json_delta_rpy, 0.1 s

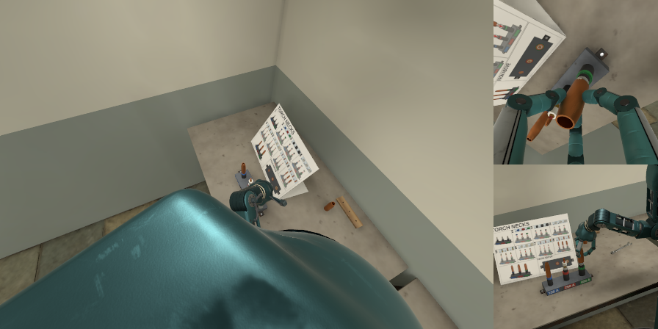R 296 232 161, 20 20 -96, -98 12 -18, 26, tips 0 -24 152, 17 10 151, -18 10 153. Base. Camera 74 52 867, 34 40 -85, 76 -65 0

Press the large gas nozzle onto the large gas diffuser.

{"arm": {"position": {"x": 0.2, "y": 0.3, "z": -3.6}, "grip": 0.07}}
